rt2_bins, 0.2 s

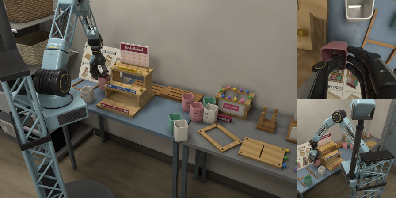R 474 484 135, 0 0 -100, -60 80 0, 0, tips 0 -13 175, 30 9 177, 0 9 177, -30 8 178. Base. Camera -137 -1249 1020, 43 74 -52, 85 -52 -3

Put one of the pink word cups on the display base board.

0 125 125 163 127 128 156 255 128 128 128 128 128 128 128 128 128 128 128 128 128 128 128
